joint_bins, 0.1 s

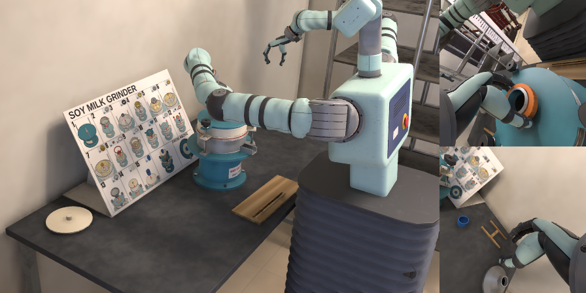R joints 96 101 -84 106 110 -59 36, 524 -392 340, 0 0 -100, 99 16 0, 39, tips 12 13 104, 20 65 105, 5 65 106. L joints 89 24 -56 56 149 -115 -43, 524 -11 261, 0 1 -100, 68 74 1, 69, tips 14 4 104, 20 -78 105, 5 -77 105. Torso joints 215. Base. Camera -294 1413 978, 44 -77 -46, -85 -52 5

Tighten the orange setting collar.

128 128 128 128 128 128 128 125 128 128 128 128 128 128 128 128 128 120 142 129 156 103 164 155 229 128 129 128 128 127 128 128 128 128 128 128 128 128
